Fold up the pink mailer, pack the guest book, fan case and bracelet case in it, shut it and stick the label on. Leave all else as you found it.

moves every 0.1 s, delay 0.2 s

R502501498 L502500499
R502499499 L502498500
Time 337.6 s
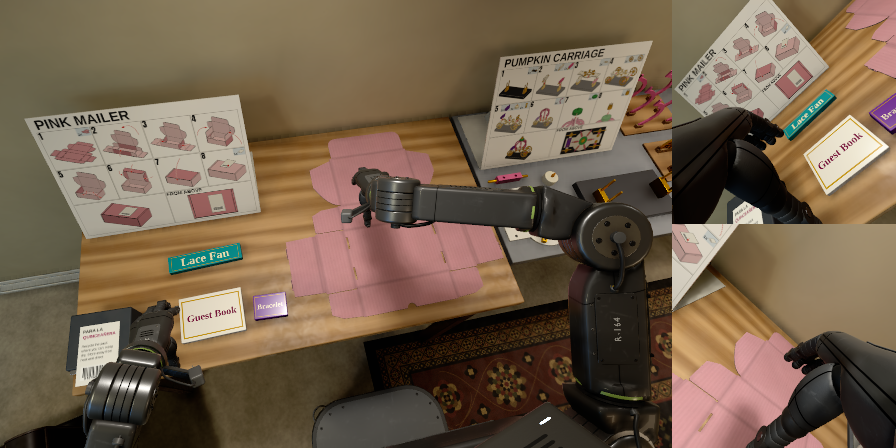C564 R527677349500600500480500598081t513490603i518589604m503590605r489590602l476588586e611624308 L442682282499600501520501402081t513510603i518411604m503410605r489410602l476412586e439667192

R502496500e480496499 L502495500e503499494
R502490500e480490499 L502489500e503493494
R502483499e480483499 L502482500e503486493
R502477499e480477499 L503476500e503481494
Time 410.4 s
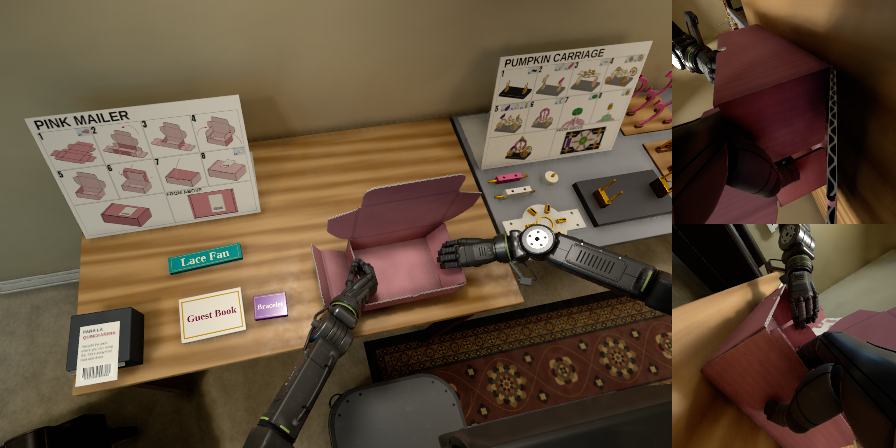C564 R584719331467592519407470481020t513525603i518558605m503557604r489557602l477556592e672653287 L527717326481545587402500479000t513466604i515456605m503456604r491466595l477459592e485668225

Rt501516495i499493498
R500510504t502517494i499492498m501495498
R500515504
R499519503
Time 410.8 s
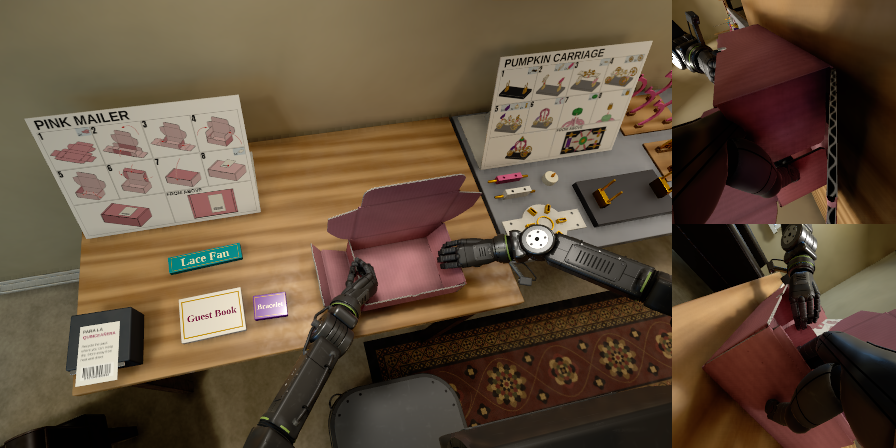C564 R584719332466592519407470480018t513526603i517557604m503557605r489556602l477556592e671654287 L527717326481545587402500479000t513466604i515456605m503455604r491466595l477459592e485667225

R499523503t502518494i500491498m500495499l500498499
R498526503
R498527502
R497523502l500499500
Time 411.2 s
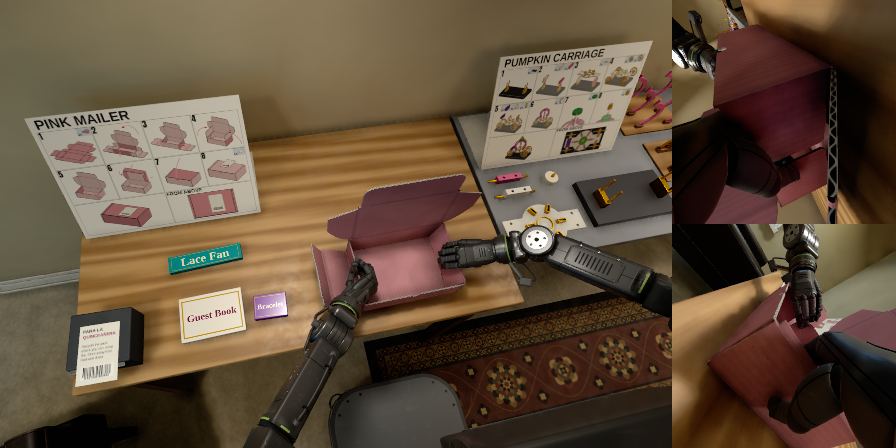C564 R585721332466592520407470480014t512529602i517555604m504556604r489556601l477556592e670655286 L527717326481545587402500479000t513466604i515456605m503455604r491465595l477459592e485667225

R498519501
Rt504515495
R498517501499500500500i500496499
hold
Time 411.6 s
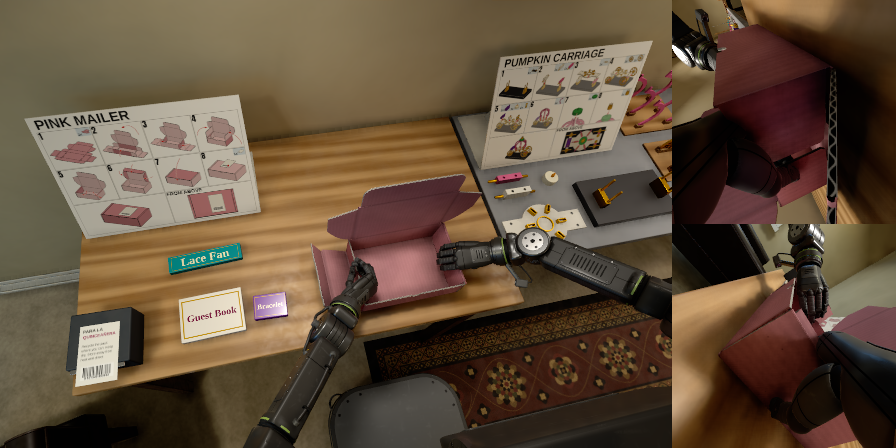C564 R585724332467592520407471480011t510529602i517552604m504553604r489555601l477557592e668657286 L527717326481545587402500479000t513465604i515455605m503455604r491465595l477459592e485667225

hold
hold
hold
hold
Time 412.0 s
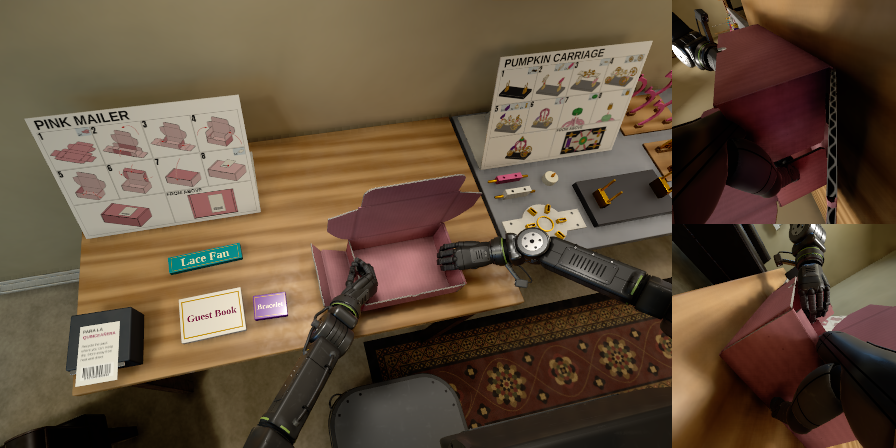C564 R585725332468593520406472480009t510529601i517550603m504552603r489554601l476557592e668656286 L527717326481545587402500478000t513465604i515456605m503455604r491465595l477459592e485667225

hold
hold
hold
R498518501t504513496i500499499
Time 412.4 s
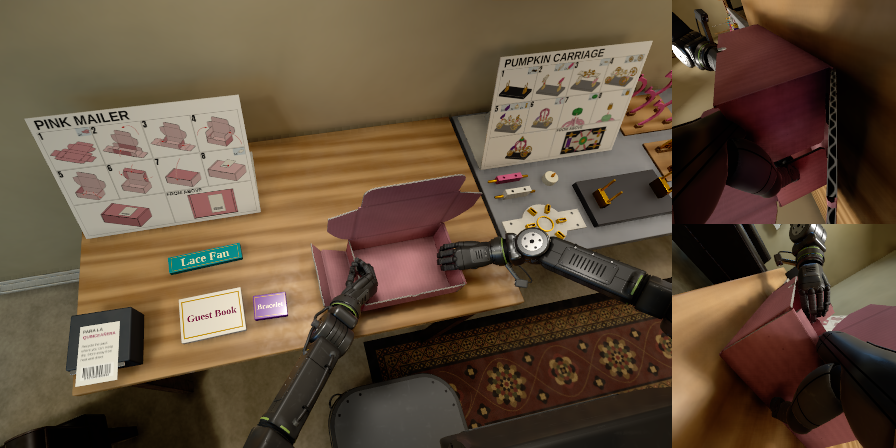C564 R585725332468593520406472480009t510529601i517550603m504552603r489554601l476557592e668656286 L527717326481545587402500479000t513465604i515456605m503455604r491465595l477459592e485668225

R498520502t504511497i500501500m500501500l501499500
Rt504509498
Rt504508499i500501501m500501501r500500501
Ri500501501m500501501l500499500
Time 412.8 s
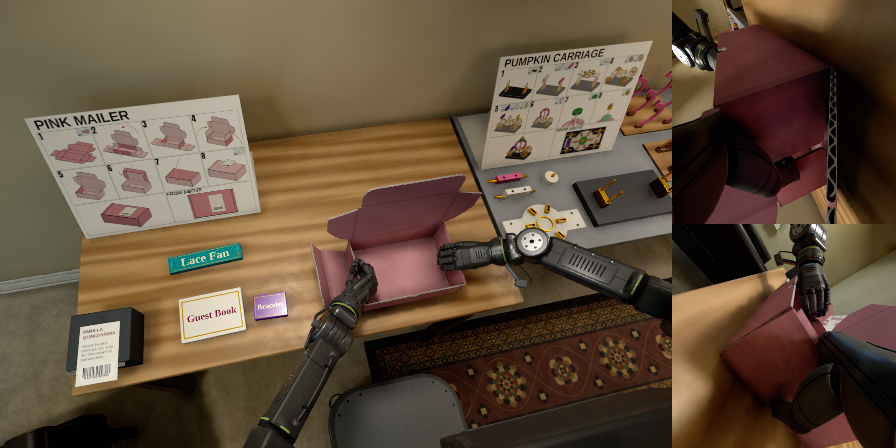C564 R585725332468593520406472480009t510529601i517550603m504552603r489554601l476557592e668657286 L527717326481545587402500478000t513465604i515456605m503455604r491465595l477459592e485667225

Rt504508498
Rt504508498i500501500r500499500
Rm500501500
Rr500499500
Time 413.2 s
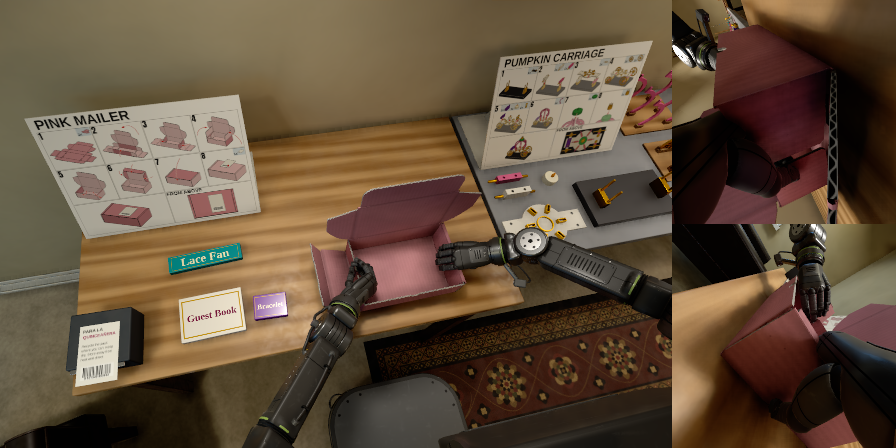C564 R584725332468593519406471480012t510528602i517552604m504553604r489554602l476557592e668657286 L527718326481545587402500478000t513465604i515455605m503455604r491465595l477459592e485667225

Rt504507498r500499500
R500514501500500500500t504506499i500501500l501499500
R500507502
R500504502500500499500
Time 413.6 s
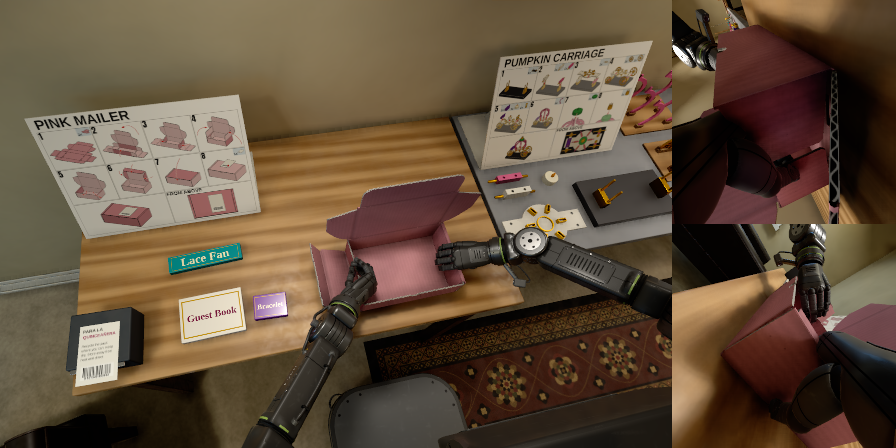C564 R584725332467593519406471480013t510528602i517552604m504554604r489553602l476557592e668657286 L527718326481545587402500478000t513465604i515455605m502455605r491465595l477459592e485667226

R500504502
R500504502500500498500t503508498i500498500m500498500r500499500
R500502502501500495500
R500501502501500491500i500499500e499485521
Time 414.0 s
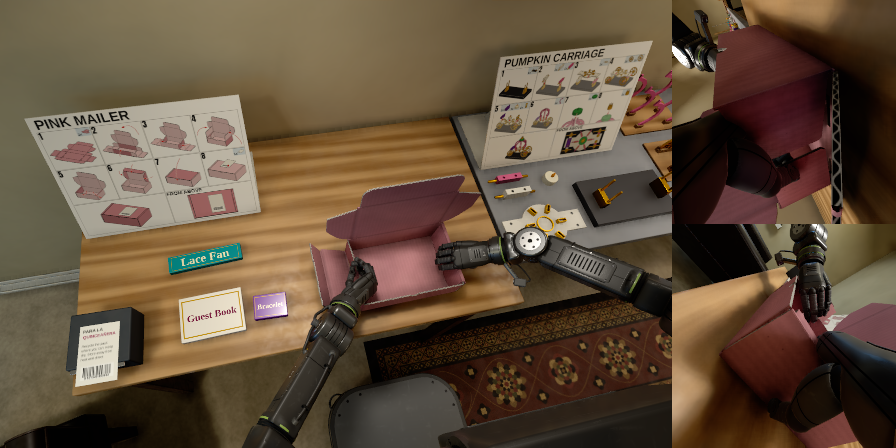C564 R584725332469593519406473480014t511527603i517553604m504554604r489553602l477557592e668656287 L527718327481545587402500479000t513465604i515455605m502455604r491466595l477459592e485668225

R500499502502500489500t502506499
R500499502502500490500t502505499i500501500
Rt501503500
Rt500501500i500502501m500501501
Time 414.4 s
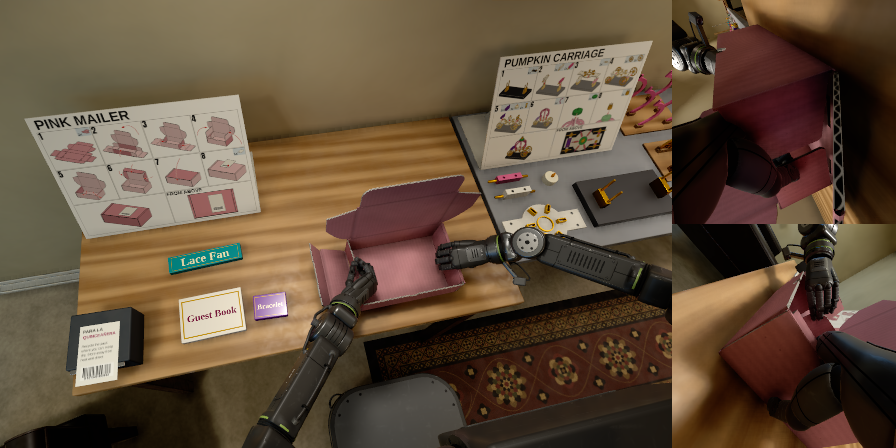C564 R584724332477595521404482479012t512528603i517552604m504553604r489553602l477557592e669653290 L527718327481545587402500479000t513465603i515455605m502455604r491466595l477459592e485668225

Ri500502501
R502503502t500506498i500499500m500499500
Rt502511497i500495499m500497499r500498499
Rt501509497i500496499m500498499
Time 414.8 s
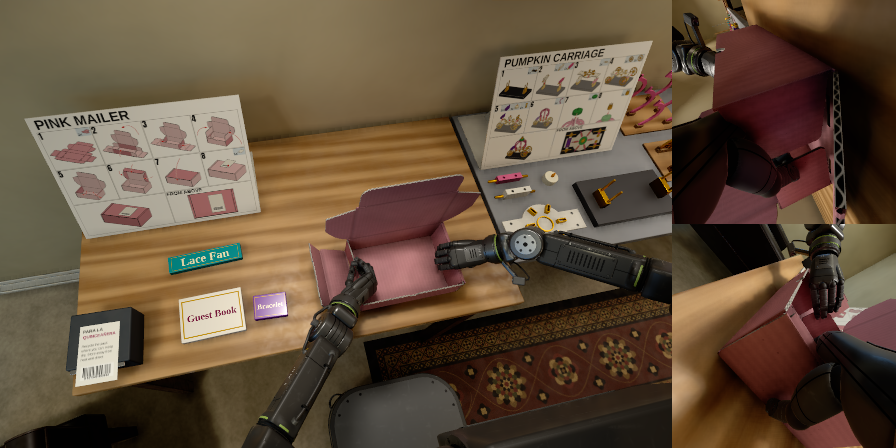C564 R584723332481596523403486479014t512527604i517554605m504554605r489553602l477556592e670651292 L527718327481545587402500479000t513465603i515455605m502455604r491466595l477459592e485668225

Rt502511497i500497499m500498499
Rt502513496i500497499m500498499
Rt502515494i500496498m500497499r500498500
Rt502517493i500495498m500497499l500499500
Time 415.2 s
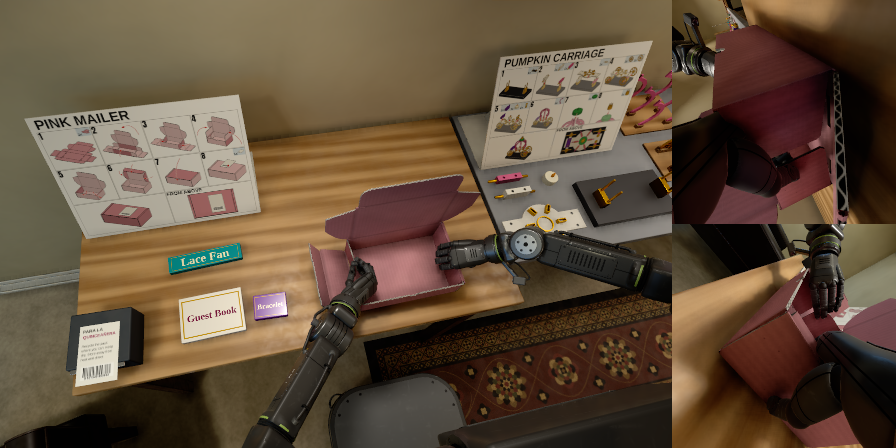C564 R584723333481596523403486479009t512529603i517551604m504552604r489552602l477556592e670650292 L527718327481545587402500479000t514465603i515455605m502455604r491466595l477459592e485668225

Rt502519491i500495498r501498499
Rt502519491i500495499m500497499r501497499
Rt503521491i500493498m500495499l500499500
Rt502519492r500498500
R500506501t502517493i499495499m500497499
R500509501t502516494i499497499
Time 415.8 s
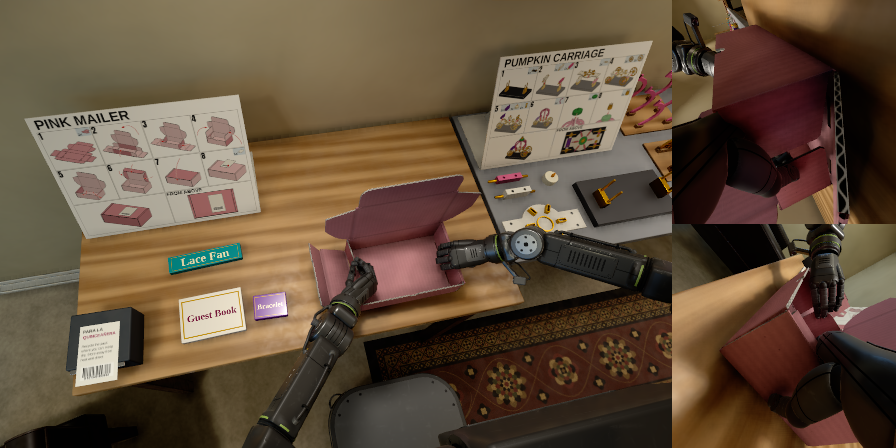C564 R584723333482596523403486480005t513531603i518548603m504549604r490550602l477555592e670650292 L527718327481545587402500479000t514465603i515455605m502455604r491466595l477459592e485668225

R501512501t502515494
R501513502t502514494m500498499
R501515502t501514495i500498499
R501517502t501513495
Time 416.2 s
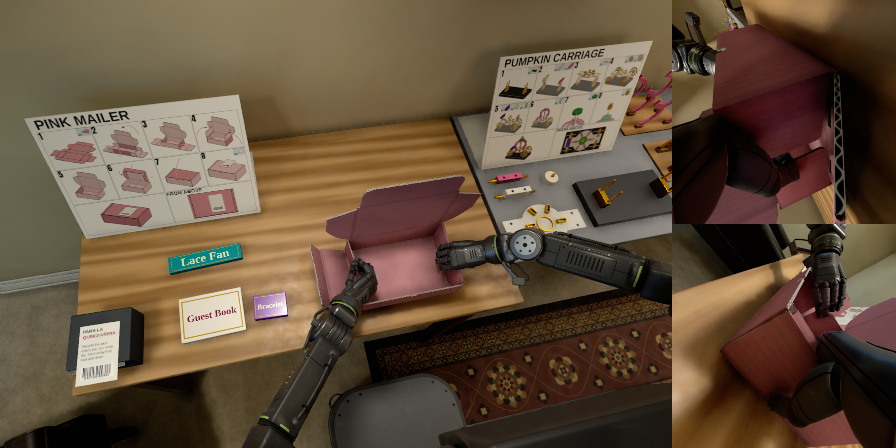C564 R584724333481596523403486479005t512531603i517548604m504549604r490550602l477555592e670651292 L527718327481545587402500479000t513465603i515455605m502455605r491465595l477459592e485668225

Rt502513495
hold
Rm500499500
Rt503513496
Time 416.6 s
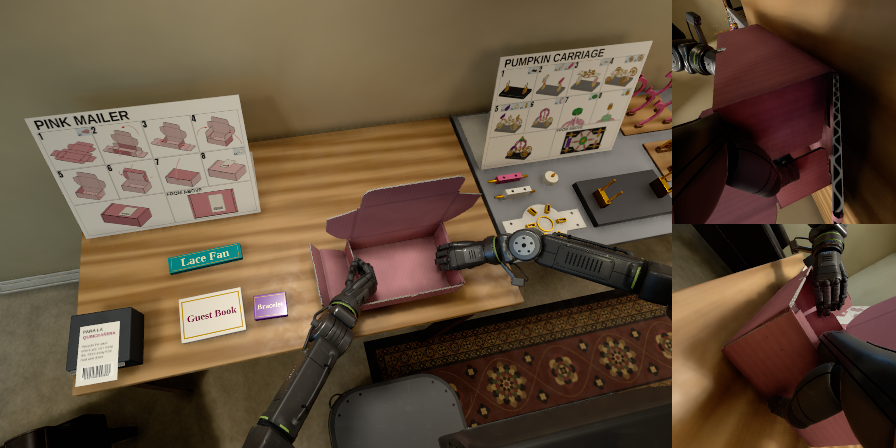C564 R584725332482596523403486480005t512531603i517548603m504549604r490550602l477555592e669652292 L527718327481545587402500478000t513465603i515455605m502455605r491465595l477459592e485668225

hold
hold
hold
hold
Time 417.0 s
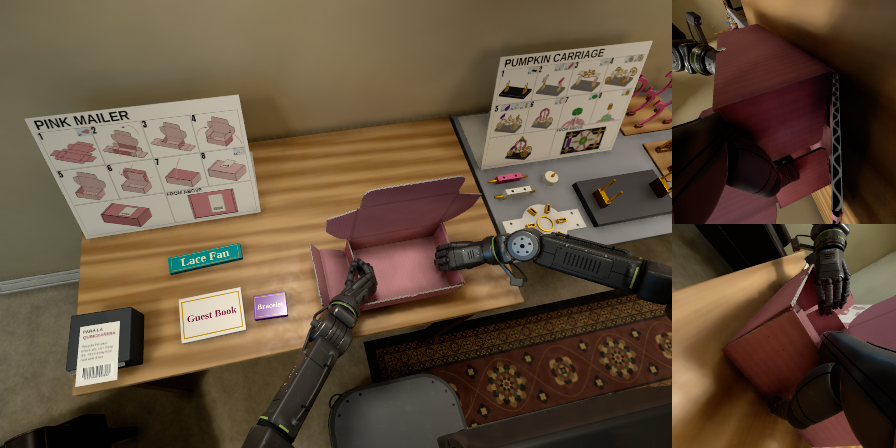C564 R584726332483596522403487480006t511530603i517548603m504548604r490549602l477555592e669652292 L527718327481545587402500478000t513465603i515455605m502455605r491465595l477459592e485668225

hold
hold
R503515502
R503516502
R503517502
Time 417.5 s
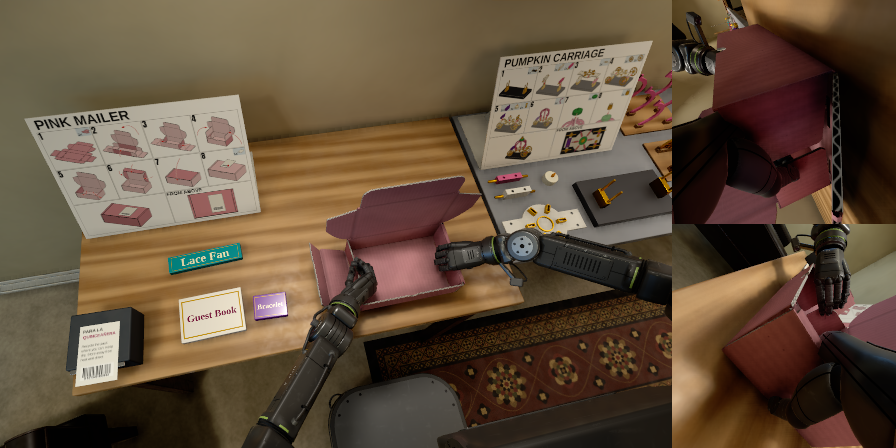C564 R584726332483596523403488480006t511530603i517548603m504548604r490549602l477555592e669652292 L527718327481545587402500478000t513465603i515455605m502455605r491465595l477459592e485668225

R503518502
R503518502
hold
hold
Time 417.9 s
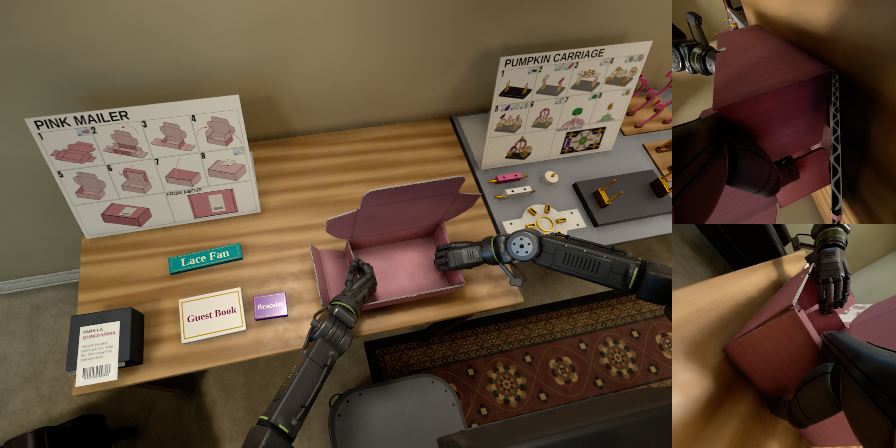C564 R584726333483596523403488480006t511529603i517547603m504548604r490549602l477555592e668652292 L527718327481545587402500478000t513465603i515455605m502455605r491465595l477459592e485668225

R503518502r500499500
hold
hold
R502511502500499501500t501507498
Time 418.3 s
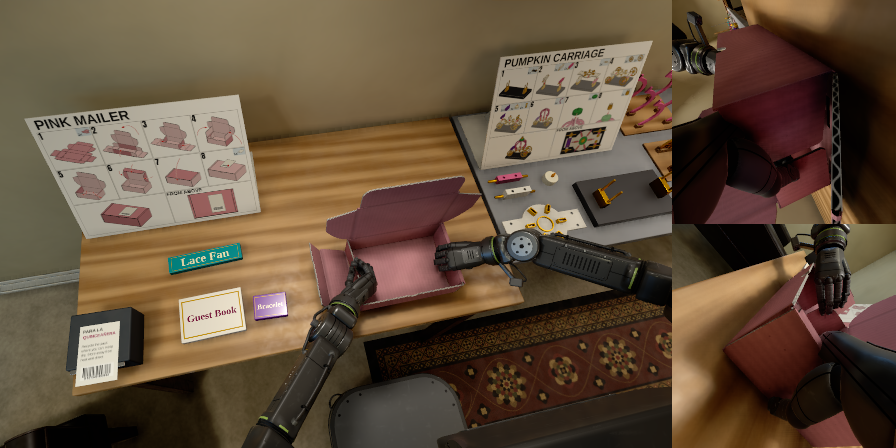C564 R584726333483596522403487480006t511529603i517547603m504548604r490549602l477555592e668652292 L527718327481545587402500478000t513465603i515455605m502455605r491465595l477459592e485668226

R502506502t501500500i500500501r500501500
R501504502t500499500i500501500m500501500l500501500
Rr500502500
R502501501501498505500m500501500r500501500
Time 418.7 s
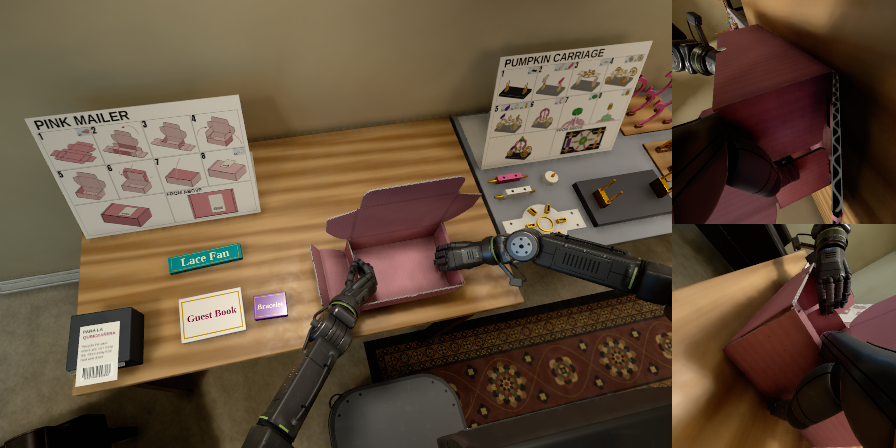C564 R584726332484596522403488480007t511528604i517547603m504548604r490549602l477555592e668652293 L527718327481545587402500479000t513465603i515455605m502455605r491465595l477459592e485668225

R503498501501497510500m500501500
R503496501501495513500
R504497501502495514500i500498500
R503499501502496511500t500503499
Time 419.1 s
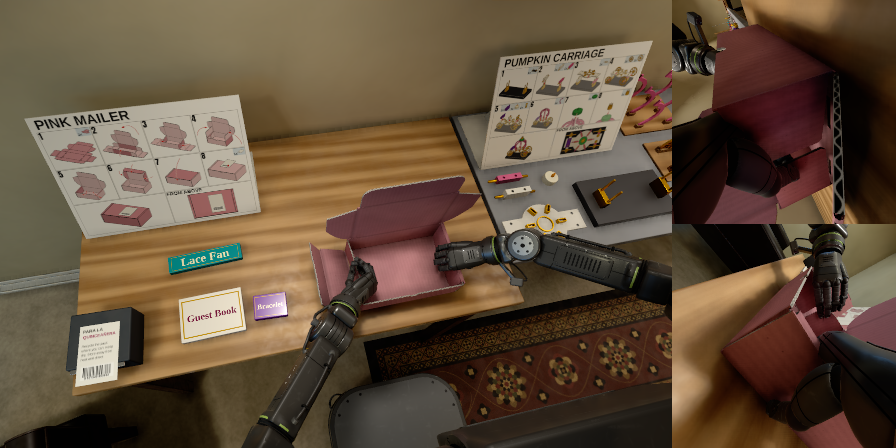C564 R584725332480595523404485479010t511526604i517548603m504549604r490550602l477556592e669652291 L527718327481545587402500479000t513465603i515455605m502455605r491465595l477459592e485668225

Rt500503499
Rt500503499
Rt501500500i501506502m500500501r500498500l500498500
Rt501499501m500497501r500496500l500495500
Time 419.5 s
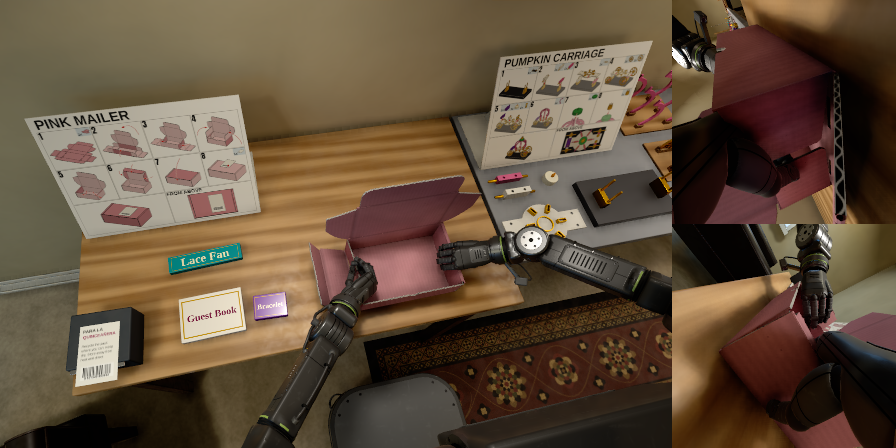C564 R584723332468592523407473474010t511526604i517548603m504550604r490550602l477556592e669655287 L527718327481545587402500479000t513465603i515455605m502455605r491465595l477459592e485668225

Rr500498500
Rm500498500r500501500l500495500
R502504501t501509497i500496499m500500499r500499500
Rt502518494i499492497m500498498r500498499
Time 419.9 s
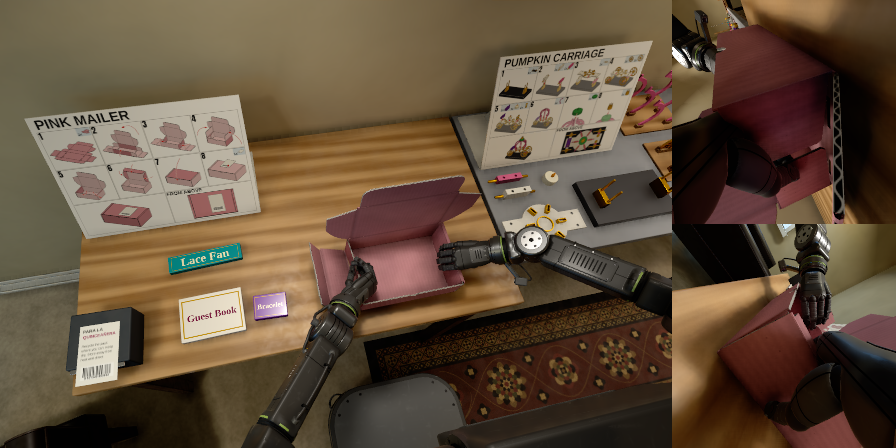C564 R584723332466591523408472474014t512524605i518554605m503548605r490549602l477552592e669656287 L527718327481545587402500479000t513465603i515455605m502455605r491465595l477459592e485668225

Rt503523491i499489496m500496497r500497499
Rt503520492i499493498m500496498r500497499
Ri500497500l500497499
hold
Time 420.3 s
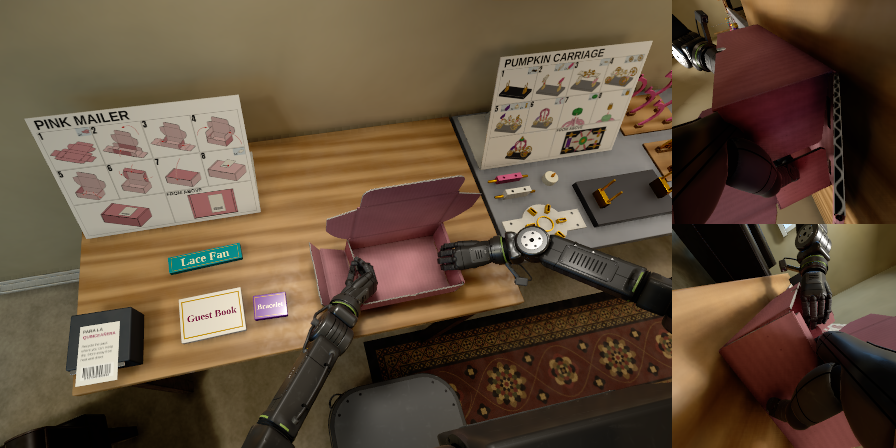C564 R584723333466591523407473474006t512528603i517547603m503547604r490548602l477550592e669656287 L527718327481545587402500479000t513465603i515455605m502455605r491465595l477459592e485668225

Rt503519493i500497499
R501503501499500501500
hold
hold
hold
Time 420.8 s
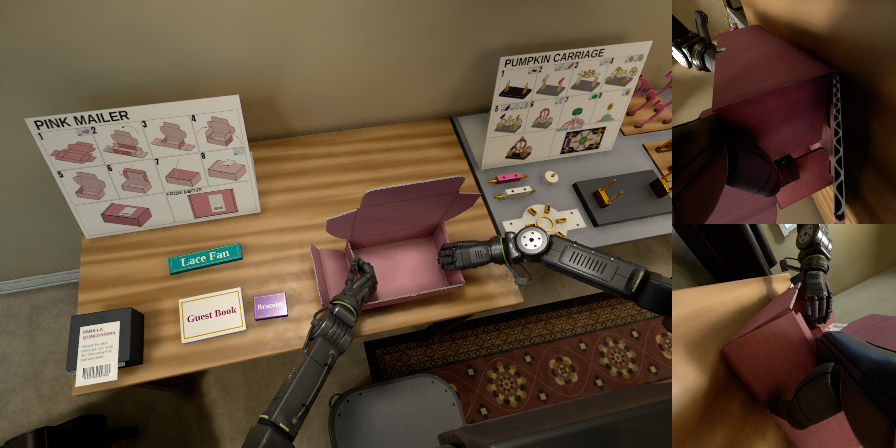C564 R584723333467592523407473474006t512529604i517547603m503547604r489548602l476550592e669655287 L527718327481545587402500479000t513465603i515455605m502455605r491465595l477459592e485668225

R500507501t502518493i500498499
R500510500500500500500t502517493m500497499
R500514500t502517494l501498500
R500517500499500499500t502516494i500499500m500498500
R500519501
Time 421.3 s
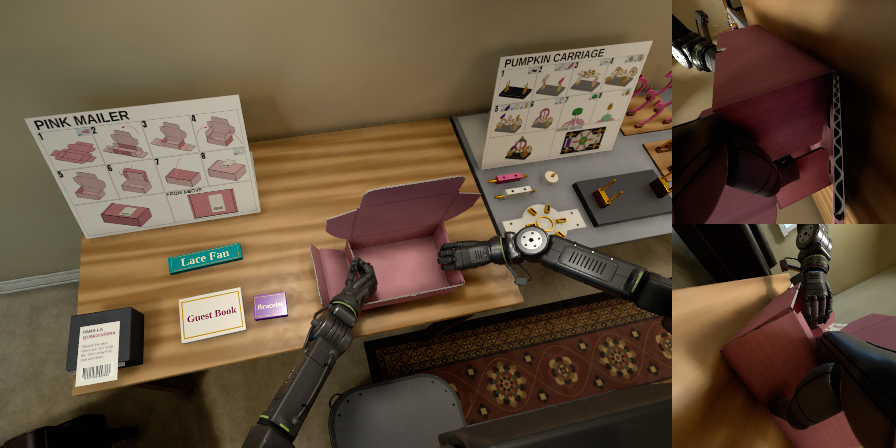C564 R584724333467591523407473474006t512528604i517547603m503547604r489548602l476550592e669656287 L527718327481545587402500478000t513465603i515455605m502455605r491465595l477459592e485668225

R500521501i500497499e487505506
R500521501
hold
hold
